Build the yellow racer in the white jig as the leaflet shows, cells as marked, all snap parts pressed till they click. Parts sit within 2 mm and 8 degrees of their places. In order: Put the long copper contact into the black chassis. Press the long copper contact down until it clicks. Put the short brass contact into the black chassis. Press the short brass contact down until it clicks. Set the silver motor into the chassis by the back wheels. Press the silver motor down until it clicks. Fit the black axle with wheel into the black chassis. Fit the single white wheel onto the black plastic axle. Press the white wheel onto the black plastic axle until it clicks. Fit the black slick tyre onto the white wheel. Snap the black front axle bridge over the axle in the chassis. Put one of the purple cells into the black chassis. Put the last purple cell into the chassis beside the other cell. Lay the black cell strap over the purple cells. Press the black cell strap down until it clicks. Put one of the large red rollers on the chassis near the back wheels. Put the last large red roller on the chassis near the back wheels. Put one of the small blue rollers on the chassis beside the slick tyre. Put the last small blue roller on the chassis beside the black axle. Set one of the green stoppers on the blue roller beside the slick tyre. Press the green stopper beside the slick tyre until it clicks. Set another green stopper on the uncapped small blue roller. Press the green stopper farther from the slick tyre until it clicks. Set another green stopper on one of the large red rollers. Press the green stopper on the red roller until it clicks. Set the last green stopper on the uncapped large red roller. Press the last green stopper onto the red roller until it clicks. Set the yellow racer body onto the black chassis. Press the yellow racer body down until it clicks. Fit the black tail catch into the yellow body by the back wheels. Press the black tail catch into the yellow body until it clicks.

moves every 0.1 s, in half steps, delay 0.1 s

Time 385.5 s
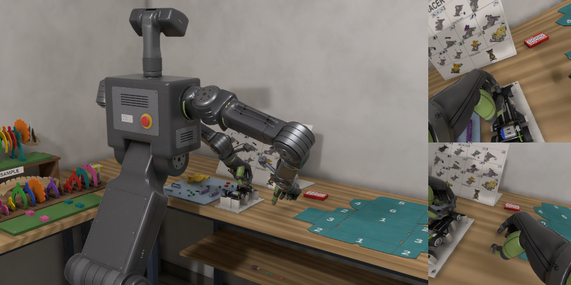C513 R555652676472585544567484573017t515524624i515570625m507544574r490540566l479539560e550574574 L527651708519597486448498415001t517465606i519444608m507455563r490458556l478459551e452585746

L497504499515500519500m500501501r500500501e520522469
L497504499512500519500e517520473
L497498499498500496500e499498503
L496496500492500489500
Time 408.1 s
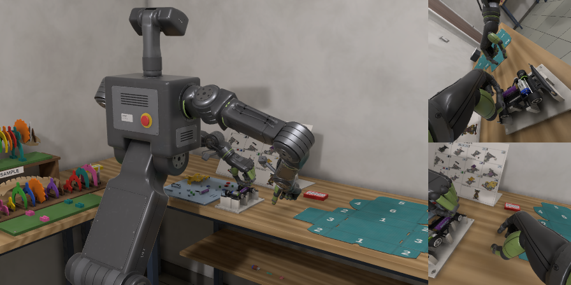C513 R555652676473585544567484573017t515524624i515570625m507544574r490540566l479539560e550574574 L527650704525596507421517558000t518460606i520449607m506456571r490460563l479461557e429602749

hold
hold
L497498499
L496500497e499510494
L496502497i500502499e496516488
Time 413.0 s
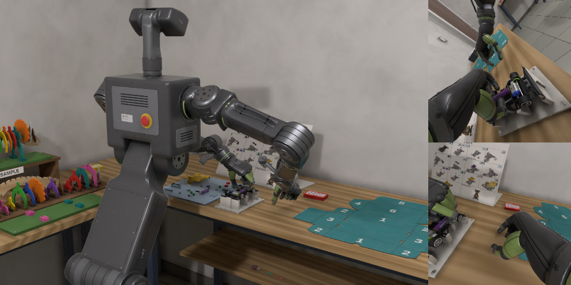C513 R555652676473585544567484573017t515524624i515570625m507544574r490540566l479539560e550574574 L525652701525597507421517558010t518471607i517435608m506456574r490460566l479461560e425613742

Li501505500
Li501506500
Li500505500
Lt500502499i500501499
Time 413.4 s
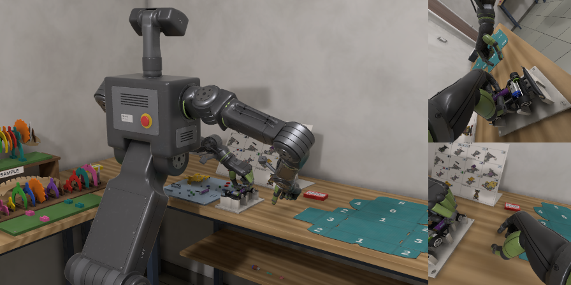C513 R555652676473585544567484573017t515524624i515570625m507544574r490540566l479539560e550574574 L525652701525597507421517559003t518466607i519442609m506456574r490460566l479461560e425613742

L498500501t500500498i500502498m500500499r500500499l500500499
Lt501497497i501504497m500500497r500500497l500500497
Ll501500497
Lt500496499i501505498m500500497r500500497
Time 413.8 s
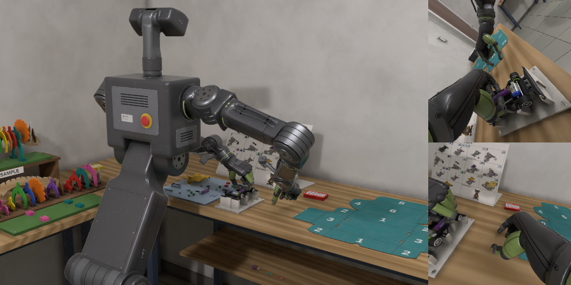C513 R555652676473585544567484573017t515524624i515570625m507544574r490540566l479539560e550574574 L525652701525597507421517558003t518467606i519442608m506456573r490460564l479461558e425613742

Lm500500497r500500497l501499497
Lm500500497r500500497
Lm500500497r500500497
L497500499498500501500t500496498m500500497r500500497l500500498
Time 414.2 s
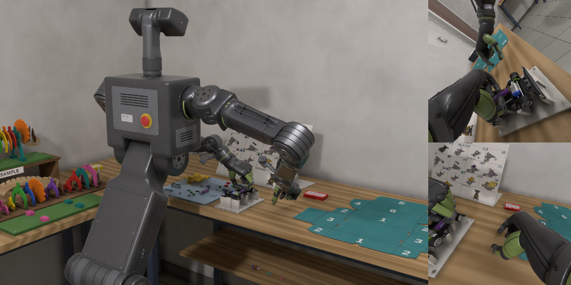C513 R555652676473585544567484573017t515524624i515570625m507544574r490540566l479539560e550574574 L525652701525597507421517558003t518467607i519443608m507456569r490460561l479460555e425613742

L497498499496502502500
L498498501493502504500m500500497r500499497l500500498
L498496501490502507500
L498496501487504509500m500500497l500499499
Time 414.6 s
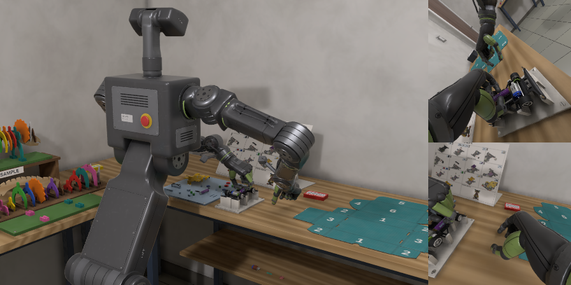C513 R555652676473585544567484573017t515524624i515570625m507544574r490540566l479539560e550574574 L525652701523597503421517559003t518467607i519443608m507456566r491460558l479460553e425612742

L501494502489504508500
L501494502492502506500m500499498r499499499l500499499
L497496499
L497498499498500501500t500495497i501506498r499498499l500499499
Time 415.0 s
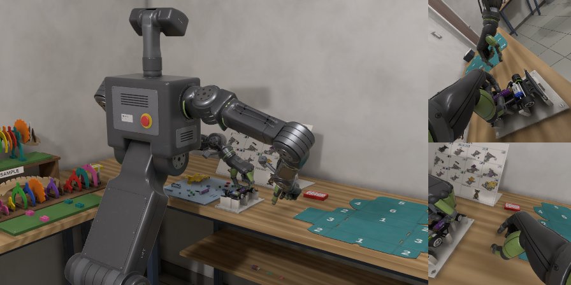C513 R555652676472586544567484573017t515524624i515570625m507544574r490540566l479539560e550574574 L525652701517598495421516559003t518467607i519443608m507456563r490459557l479459552e427611743

L497498499
hold
hold
L497498499498500501500e505494504
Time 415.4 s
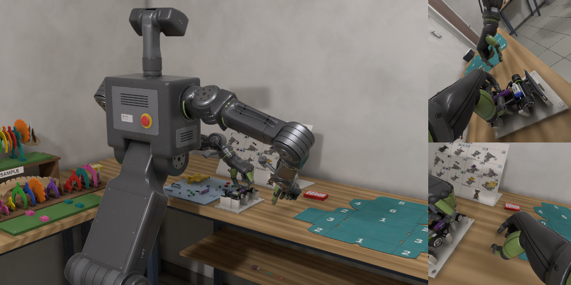C513 R555652676473586544567484573017t515524624i515570625m507544574r490540566l479539560e550574574 L525652701516599495421516559003t518467607i519443609m507455563r490458556l478458551e428610743

L497496499495498503500
L496496502490496507500
L496496500489496508500
hold
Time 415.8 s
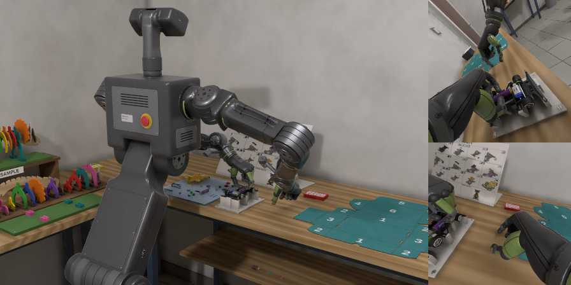C513 R555652676473585544567484573017t515524624i515570625m507544574r490540566l479539560e550574574 L525651701513599490419516557001t518466606i519444608m507455563r490457556l478458551e428610744

L496498497t500497499i500503498
Lt500498500i500502499
Lt500498502i500500502m500501512r500502510l501503509
Li500500502
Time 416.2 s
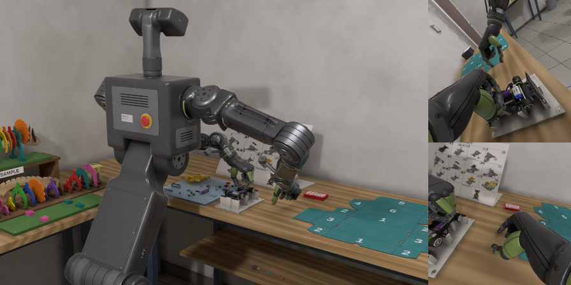C513 R555652676473586544567484573017t515524624i515570625m507544574r490540566l479539560e550574574 L524651701512599488419516556000t518462604i519449606m507455563r490458556l478458551e428610743

Lt500497501
L497496499t499508501i498489500m500500502r500500502l500500502
L497488499t500510500i498487500m500500501r500500501
L498478501t500510500
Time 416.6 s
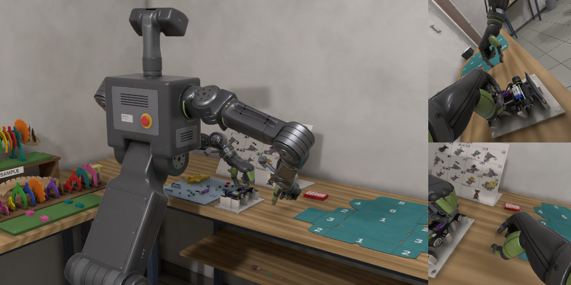C513 R555652676472586544567484573017t515524624i515570625m507544574r490540566l479539560e550574574 L524651700512599488419516556000t517464606i519443608m507456574r490460566l479461560e428610743

L498468501
L497464499
L497468499
L497476499
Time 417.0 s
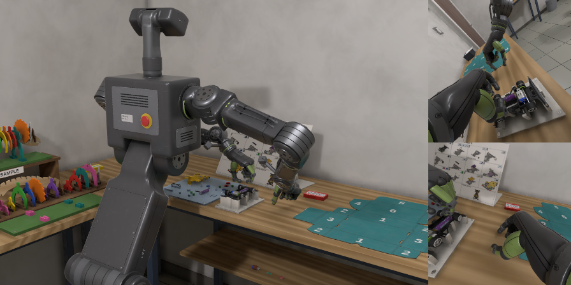C513 R555652676472585544567484573017t515524624i515570625m507544574r490540566l479539560e550574574 L524645701512599488419516556011t518471606i517435608m507456575r490460566l479461560e429608745

hold
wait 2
L497498499
L497496499499502498500
L497494495498504496500
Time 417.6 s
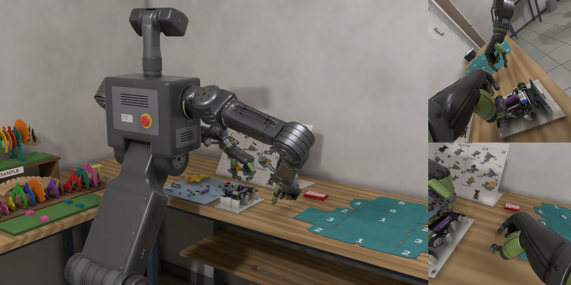C513 R555652676473585544567484573017t515524624i515570625m507544574r490540566l479539560e550574574 L524643700512599488419516556011t518471606i517435608m507456575r490460566l479461560e429607746

L498490492495506494500
L498486488493508490500e497496504
L497482486492508489500e495494507
L498476483490510485500e494498505
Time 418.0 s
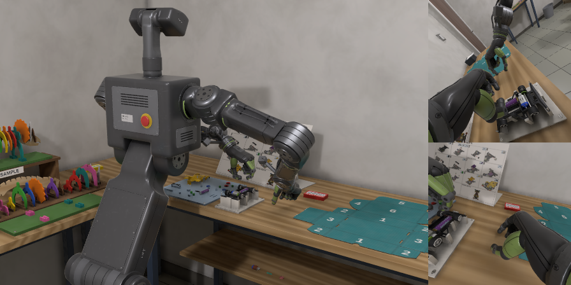C513 R555652676472585544567484573017t515524624i515570625m507544574r490540566l479539560e550574574 L524641698515598484422522559011t518471606i517435608m507456575r490460566l479461560e428607746

L499470480488512481500e493500504
L501464481486512478500e493498504
L502458483485510476500e491498505
L503454485483508473500e489498506
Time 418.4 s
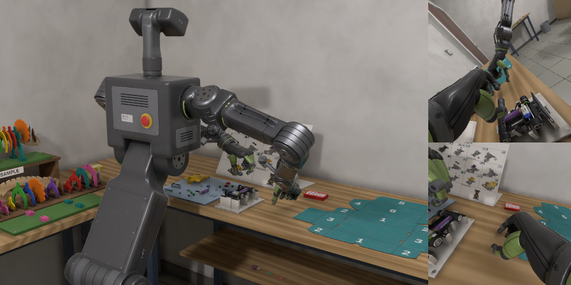C513 R555652676472585544567484573017t515524624i515570625m507544574r490540566l479539560e550574574 L525635694526593474432537563011t518471606i517435608m507456575r490460566l479461560e426606747

L504450491482506471500e488498507
L507446496481502469500e486498507
L509442504482496466500e484498508
L512440514482490466500e483498507
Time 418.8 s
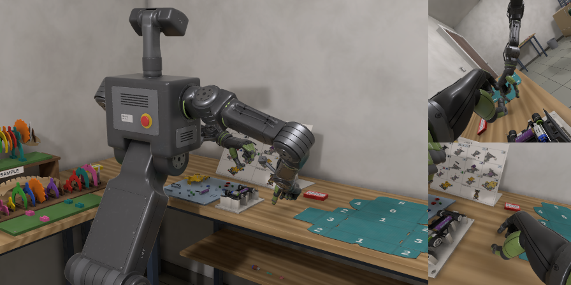C513 R555652676473585544567484573017t515524624i515570625m507544574r490540566l479539560e550574574 L527623691544581460445559559011t518471606i517435608m507456575r490460566l479461560e423606749

L513440525485486467500e483498507
L514446535487480471500e480498506
L514452544489474474500e480498506
L514462556492468480500e479496507
